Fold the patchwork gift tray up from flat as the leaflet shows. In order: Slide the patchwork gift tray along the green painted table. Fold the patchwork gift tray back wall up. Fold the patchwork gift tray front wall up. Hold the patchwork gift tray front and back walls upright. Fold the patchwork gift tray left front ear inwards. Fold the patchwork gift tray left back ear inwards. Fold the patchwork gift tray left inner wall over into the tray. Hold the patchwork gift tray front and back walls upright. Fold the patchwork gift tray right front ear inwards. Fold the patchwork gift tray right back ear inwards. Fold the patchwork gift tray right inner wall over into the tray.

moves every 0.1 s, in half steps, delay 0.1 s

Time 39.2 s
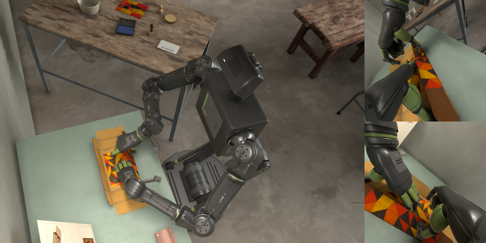C556 R480829416479597491410477462048t516505616i515590615m506545582r490540569l479539560e510811504 L491841392497600501535502406096t516537606i521370607m504369607r487369605l469375584e565802337

Rt498471488i505524493m500575509r498587522l489578526
Rt498485489i503514494l491576499
Rt500492492
Rt501497494r501510494l501515488
Rt501499499i503496505m500495507r498495506l501507493 Lm509520510
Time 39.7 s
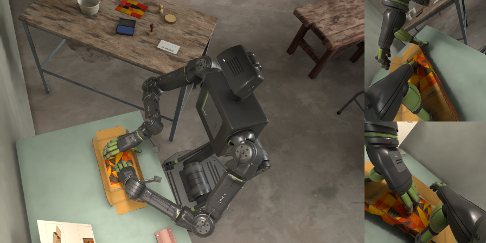C556 R480829416478597491410477462096t514463606i521629608m504629609r487627607l469618591e510811504 L491841391497600501535502406096t515537606i521370607m504369607r487369605l469375584e565802337

Ri505508495m500497506r497502501
Ri505509493m500499505r497503500
Ri503512490m500504500r498508496
Ri501507494m500506499r499506497 Li499500500
Rm500506498r499506497
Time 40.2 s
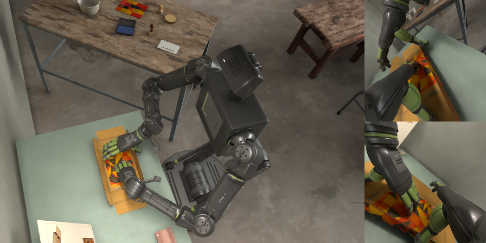C556 R480829416479597491410477462096t514463605i526638602m504629614r484632606l470623586e510811504 L491841391497600501535502406096t515537606i522370607m504369607r487369605l469375584e565802337

Ri500503497m500506498r499505496 Lm508521511
Rm500506498r499505496
Rm500505498r499505496 Lt498499501
Rm500505498
Rm500505498r500504497
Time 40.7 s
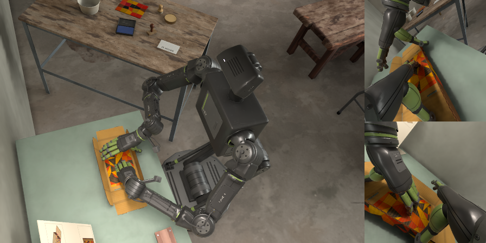C556 R480829416478597491410477462096t514463605i526643597m504639611r482642600l470624585e510811504 L491841391497600501535502406096t515536606i521370607m504369608r487369605l469375584e566802337

Rm500505498
Rm500505498
Rm500505497
Rm500505496 Lm507522510
Rm500506495
R502498501m500505495
Rm500503497
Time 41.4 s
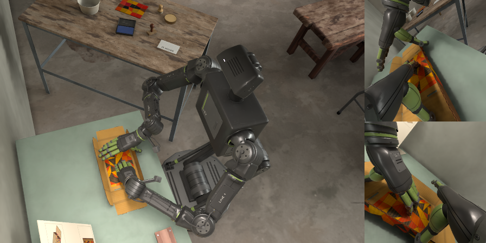C556 R480829416478597491410477462096t514463605i526643597m504652604r482645597l470624585e510811504 L491841391497600501535502406096t515536606i521370607m504369608r487369605l469375584e566802337

hold
hold
R477506494503498491500 L515532499
R456512487508496482500 L513532498
R454516487510498476500 L511532498t498499500m507522509
R466518488511500474500 L509532497
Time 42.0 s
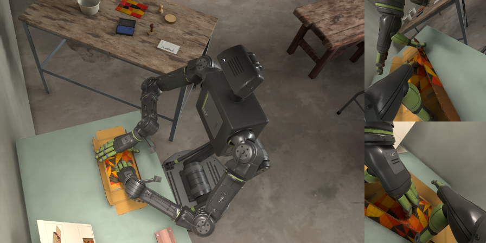C556 R476831415485599494410484460096t516462605i526643597m504653602r482645597l470624585e508809502 L491841392497600501535502406096t515536606i521370607m504369608r487369605l469375584e565802337

R477518492511500474500
R491516497510500476500e486484478 Lt498498501
R507510504505500485500
R520502509
R526494511499500504500 Lm505520510
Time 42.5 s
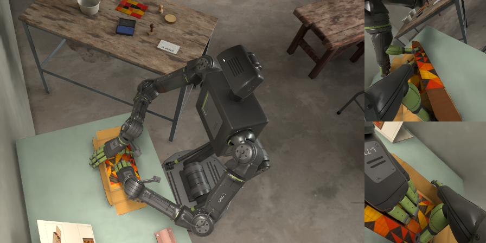C556 R473835413507600503409507460096t516462605i526643597m504653602r482645597l470624585e505805496 L490841392497600501534502406096t514536606i521370607m506370608r487369605l469375584e565802338

R526490511498500506500
R520488509498500506500i501500500 Lt499499502m504520510
R513490506i501500501 Lt500499502
R505502504 L514532496
R502512501499500502500i501499502 Lt500499501
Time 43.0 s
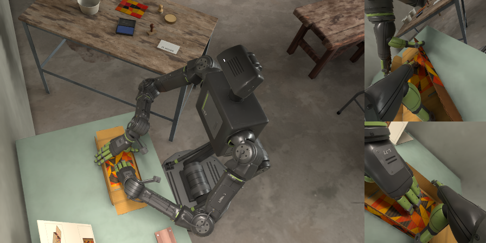C556 R478833415504600502409504460096t515462605i527644596m504653602r482645597l470624585e505806498 L490841392497600501534502406096t514536606i521370607m505370608r487369605l469375584e565802338

R502512501i500497503 Lm503520510
Ri500500499
Ri500503496
R499512502i499501498
Ri499498501
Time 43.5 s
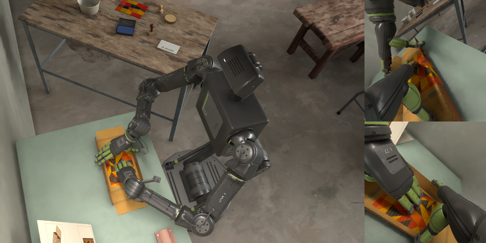C556 R478833415504600501408504460096t515462605i527646594m504653602r482645597l470624585e506807498 L490841392497600501534502406096t514536606i521370607m505370608r487369605l469375584e565802338

Ri499497503r500499500 Lt501499501m504519510
R499510502
R501510503
R503510503i501497504r500500501 L511530498
R503510503i501495507 L506522500487504489500t501499500
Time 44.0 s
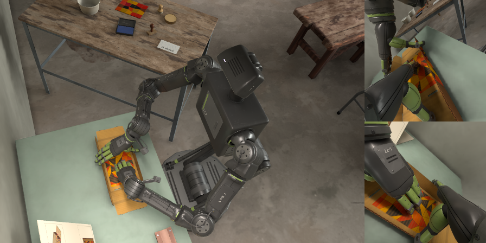C556 R478833415504600502409504460096t515462605i526645595m504653602r482645597l470624585e506807498 L490841391497600501534502406096t515536606i521370607m504370608r487369605l469375584e565802338

L502508501491504490500
Ri501494507 L501480498494500494500m503518508
Ri500494507 L506448494497496497500t500501500
Ri499496504 L518420479510498501500
L533408465523500508500m499490496
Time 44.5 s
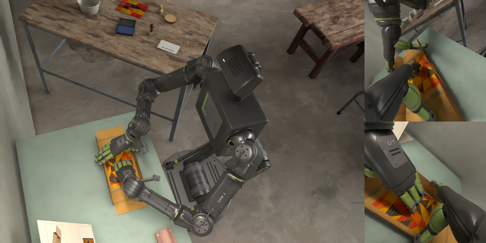C556 R478833415503600501408504460096t515462605i528643598m504653602r482645598l470624585e506807498 L491836391499600502535502406096t516536606i521370607m507387617r487369605l469375584e564801337

R505512504 L554422453528500510500m498485494
L562442453530500510500m497485494
L544466470521500507500m498491495
hold
Lm499498498
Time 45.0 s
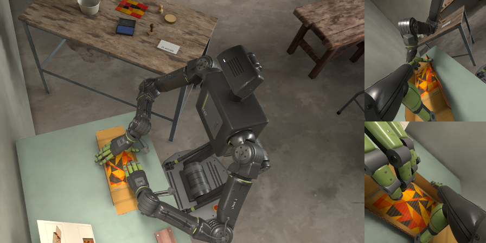C556 R479833415502600501408502460096t515462605i526642599m504653602r482645598l470624585e506807499 L502818382490597524534526410096t515537606i521370607m505372610r487369605l469375584e580798327

hold
hold
hold
hold
L499502502
hold
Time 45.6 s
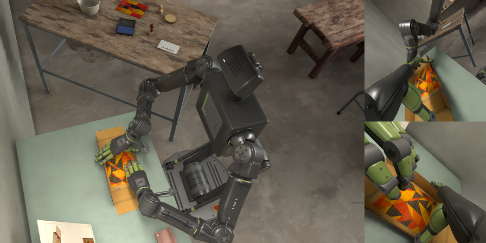C556 R478833415502600500408502460096t515462605i527642600m504653602r482645598l470624585e506807499 L502818382491597524534526410096t515537606i521370607m504370608r487369605l469375584e580798327

hold
L501498503
hold
Lt500499501i501501501
Lt500495505i501506506m501503503r500509505l500501502
Lt502488510i502513511m502510509r500544510l500517514
Lt501482513i502519514m502514512r501580488l505559519
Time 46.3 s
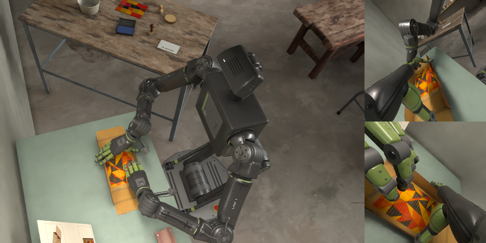C556 R478833415502600500408502460096t515462605i527642600m504653602r482645598l470624585e506807499 L502818382491597524534526410096t515534609i522373610m504371610r487375608l470376585e580798327

Lt500481512i502518512m502516512r502576465l509581491
Lt501487507m501514508r504545456l508564462
Lt501493503i500507503m500510505l505529458
Lt499497501l501505479
Lr500500494l501500494
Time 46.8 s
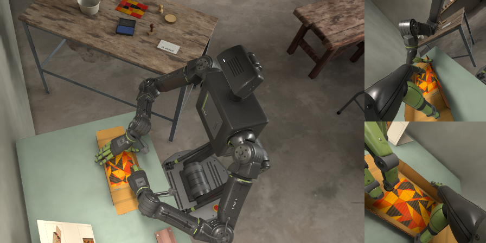C556 R478833415502600500408502460096t515462605i527642600m504653602r482645598l470624585e506807499 L502818382491597524534526410096t517513623i524394624m506392625r490460571l478461563e580798327

L506498502508498503500t498483501i500512501m500513500l500500498
R504514506 L518496504518496508500
L526496505528496511500t500486501i500512500m500512500l500500499
L530496506532496513500t500488500i500510499m500512500
R505514504 L528498505532494513500t500486500i500511500m500512500e561518501
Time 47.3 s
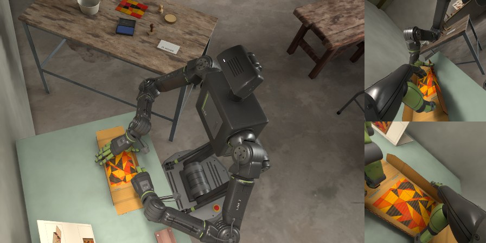C556 R479833415502600500408502460096t515462605i527642600m504653602r482645598l470624585e506807499 L506818383484591538534541415073t515496624i523408625m506406625r490460566l479461560e587800326

L526498505529494514500t500487500i500512500m500512500
L523500506529494514500t500489500i500513500m500512500
L521504505532494513500t500492500i500512500m500512500
L520522504527496509500t500499500i500501500m500502500
L517548506515498505500t501484496i500508499m500508498r500500498l500500498
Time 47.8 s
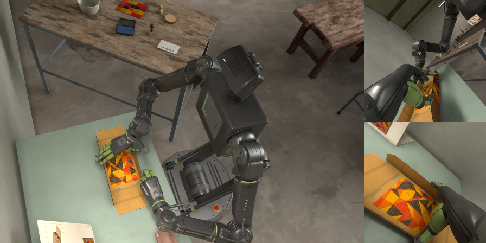C556 R479833415502600500408502460096t515462605i526642600m504653602r482645598l470624585e506807499 L512818384471574561531567433037t515479625i523427625m506426625r490460566l479461560e602807329

R503514505 L501550498506500502500t500497499i500503499m500502499r500500499l501500500
L475528485t501482495i499512498m500511497r500500498l500500498
L454506480500500500500t499506502i500499501m500501502r500500501l500500501
L445500488t501493499i500503500m500504500r500500499l500500499
L442498504t499511503i501495501m500497502r500500501l500500501
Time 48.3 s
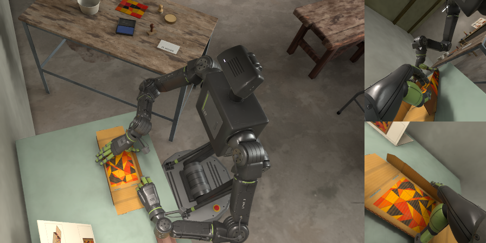C556 R479833415502600500408502460096t515462605i526642600m504653602r482645598l470624585e506807499 L507826382470570564530571437021t516469623i523433625m506432624r490460565l479461559e601812335

L442500521t499510502r500500501
L452498537t498513502e453504514
L464500549t499509501e466504514
L481498555
L497498558t500502500
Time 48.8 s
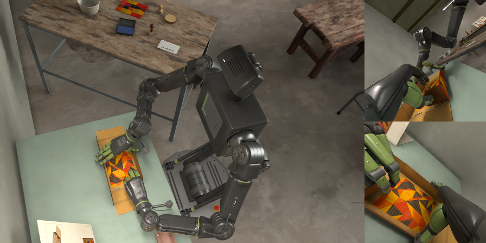C556 R479833415502600501408502460096t515462605i526641600m504653602r482645598l470624585e506807499 L494826390470571564530571436036t515481625i524430625m506430625r490460566l478461559e588814338

L509498554t500499500
L519498544t500497499
L521498532t500496499
L518498521t500496499
L511494510t501496500
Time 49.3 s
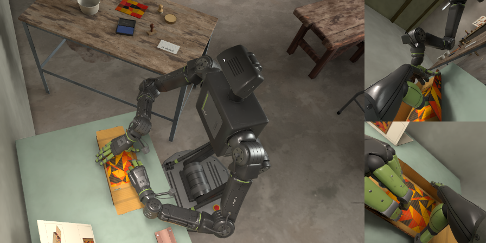C556 R479833415502600500408502460096t515462605i527642600m504653602r482645598l470624585e506807499 L498826401470571564531571436035t513480624i524430625m506430625r490460566l478461559e589817341

L504482506t503496500
L498464499t504495500
R499512504 L490442492t505495500
R497512503 L489446490t504496500
L494472494t501499500
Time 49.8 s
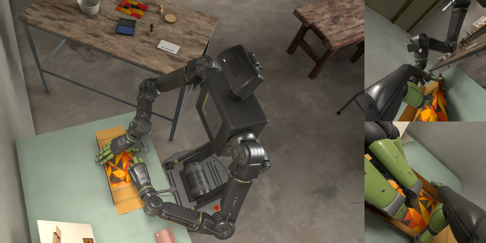C556 R479833416502600501409502460096t515462605i527641600m504653602r482645598l470624585e506807499 L497817400470571564530571436031t516476624i524430625m506430625r490460566l478461559e588815339

Lt499501500
hold
L499498502
hold
hold
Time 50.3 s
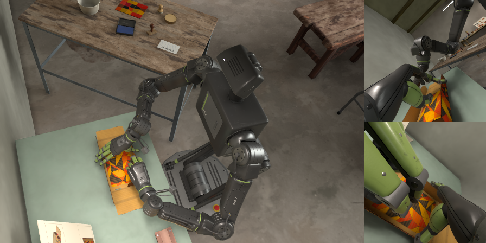C556 R478833415502600501409502460096t515462605i527641600m504653602r482645598l470624585e506807499 L497815400470571564531571436032t515476624i524430625m506430625r490460566l478461559e587814338

hold
hold
L474500472500492500500
R501512504 L450502443500486500500
L437502430500484500500e473486493
L436502432497484501500
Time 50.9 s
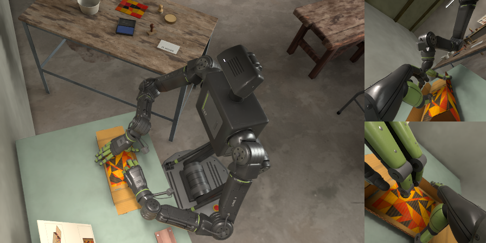C556 R478833415502600501409502460096t515462605i527641600m504653602r482645598l470624585e506807499 L491815394467570563534571438032t515476624i524430625m506430625r490460566l478461559e585813338

L439500431497482501500
L440502433500482500500
L439504431500482500500
L441508436498482499500
L458536454497486501500
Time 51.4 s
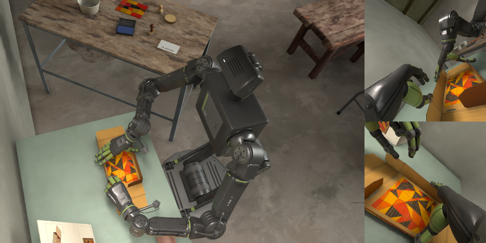C556 R478833415502600501409502460096t515462605i527641600m504653602r482645598l470624585e506807499 L474816375457570557543571444032t515476624i524430625m506430625r490460566l478461559e576810338

L479560474
L515548494500498500500
L542514508e546512488
L552498522
L549498536
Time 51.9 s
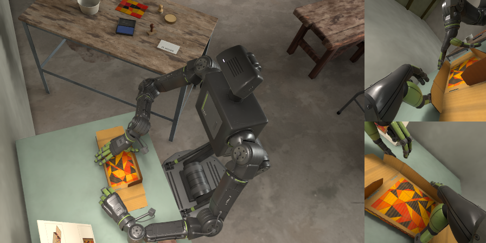C556 R478833415503600501409503460096t515462605i527641600m504653602r482645598l470624585e506807499 L472826368454570554546571447032t515476624i524430625m506430625r490460566l478461559e576812340

L536498550
L521498558
L503498560
L488500559
L472498552t501501500
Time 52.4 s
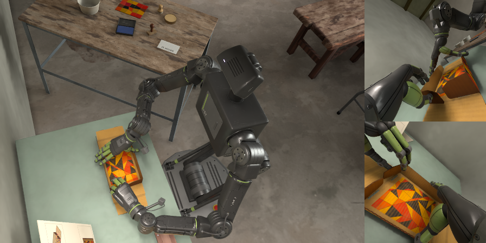C556 R478833415503600501409503460096t515462605i527641600m504653602r482645598l470624585e506807499 L480826380454571553546571447032t515476624i524430625m506430625r490460566l478461559e585815340

L463498542
L459498528
L463498517
L470498507
L480496502t500499500
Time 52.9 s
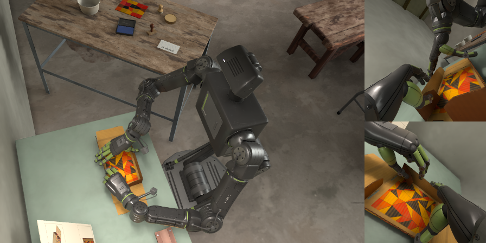C556 R478833415503600501409503460096t515462605i527641600m504653602r482645598l470624585e506807499 L470826390454571554546571447033t515478624i524430625m506430625r490460566l478461559e576816345

L491486501
L503474499e501488484
L522454491500502500500t499498500
R503512503 L541442478498508499500t499499500
L556460460498514499500
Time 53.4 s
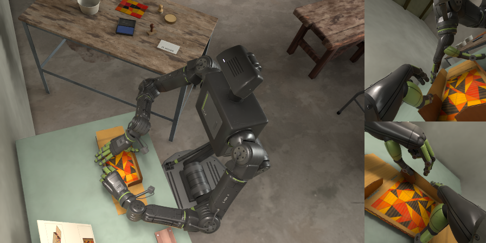C556 R478833415503600501409503460096t515462605i527641600m504653602r482645598l470624585e506807499 L470820389454571554546571446032t516477624i524430625m506430625r490460566l478461559e574813343

L565488446498520499500
R504512506 L569504439499522497500
R506512506 L570504437499524497500
L566512436499522497500
L558520433499518497500e525482477
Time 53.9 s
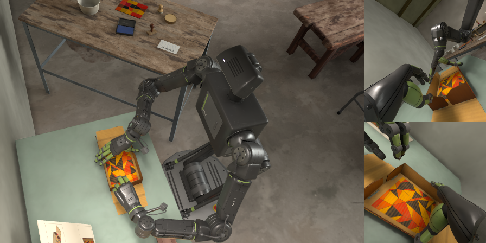C556 R478833415503600501409503460096t515462605i527641600m504653602r482645598l470624585e506807499 L487816375464572559537569438032t515476624i524430625m506430625r490460566l478461559e583809334

L546536431e520486484
L533548433498504499500
L523558451
L512558470
L506544489
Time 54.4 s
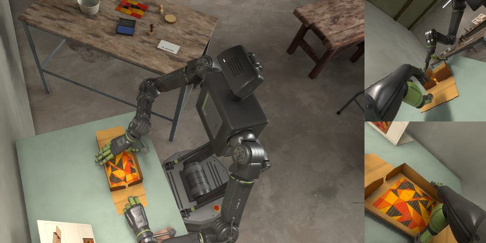C556 R478833415503600501409503460096t515462605i527641600m504653602r482645598l470624585e506807499 L498827358470573561532569434032t515476624i524430625m506430625r490460566l478461559e588807331

L503526499
L501512503
hold
Lt500504501
Lt500505501
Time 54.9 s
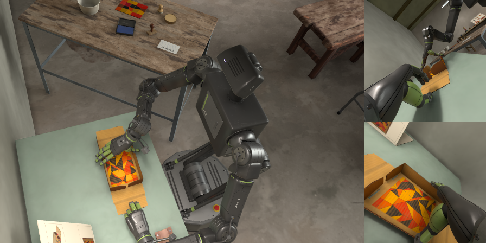C556 R479833416503600501409503460096t515462605i527641600m504653602r482645598l470624585e506807499 L499834356470573561532568434028t515473624i524430625m506430625r490460566l478461559e587809333

L498502506
L496500511t500506501
L494498517t500507501
L494498519
L493500521t500506501
L493500521t500506501
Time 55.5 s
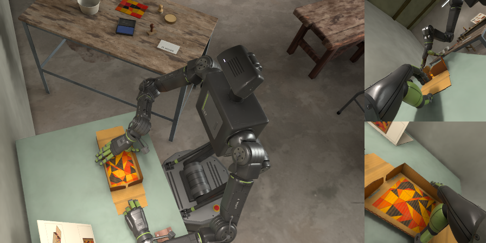C556 R479833416503600501409503460096t515462605i527641600m504653602r482645598l470624585e506807499 L498833358470573561532568434031t515476624i524430625m506430625r490460566l478461559e587809333

L494502519
L497502514
L499504510
Lt500503500
hold
Lt500502500
L497500509
L497496509
